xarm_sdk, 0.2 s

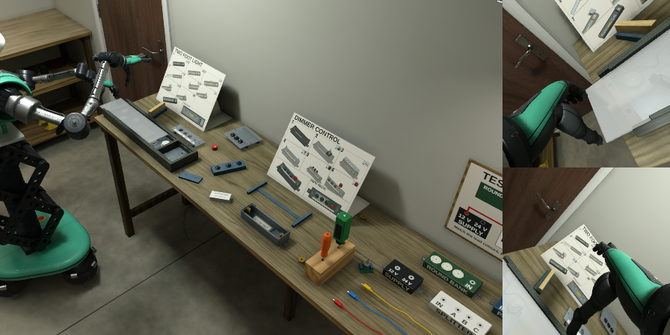R 596 -279 1163, 35 -3 -94, 88 35 32, 96, tips 15 -36 106, 21 129 107, 4 130 108, -13 131 104, -30 123 86. L 558 -11 927, 0 0 -100, -100 3 0, 83, tips 15 8 124, 20 -91 125, 4 -90 125, -13 -91 122, -28 -90 109. Base. Camera -423 -2111 2232, 54 56 -62, 73 -69 2
right.set_servo_cartesian([596.3, -279.5, 1162.7, 161.4, 8.4, 108.5])
right.set_gripper_position(850)
right.move_thumb(15.0, -36.4, 106.2)
right.move_index(21.1, 129.5, 106.8)
right.move_middle(3.9, 130.4, 108.2)
right.move_ring(-12.6, 130.7, 104.1)
right.move_little(-30.2, 123.1, 85.8)
left.set_servo_cartesian([558.4, -11.1, 927.0, -179.8, -0.2, -92.0])
left.set_gripper_position(737)
left.move_thumb(15.0, 7.7, 124.2)
left.move_index(20.2, -91.3, 125.1)
left.move_middle(3.8, -89.8, 125.4)
left.move_ring(-12.7, -90.6, 121.6)
left.move_little(-27.7, -89.7, 108.8)
base.move(0.0, 0.0, 0.0)

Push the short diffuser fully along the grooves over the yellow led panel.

right.set_servo_cartesian([596.3, -279.7, 1162.7, 161.4, 8.4, 108.6])
right.move_thumb(15.5, -36.4, 105.9)
right.move_index(21.1, 129.4, 107.1)
right.move_middle(4.0, 130.2, 108.1)
right.move_ring(-12.7, 130.2, 104.7)
right.move_little(-30.8, 124.7, 83.3)
left.set_servo_cartesian([556.2, -41.3, 926.6, -179.9, -0.2, -92.1])
left.set_gripper_position(635)
left.move_thumb(15.0, -1.6, 124.6)
left.move_index(21.1, -86.7, 125.0)
left.move_middle(3.8, -86.6, 125.4)
left.move_ring(-12.7, -87.1, 121.6)
left.move_little(-27.8, -89.2, 108.8)
base.move(0.0, -0.1, 0.0)
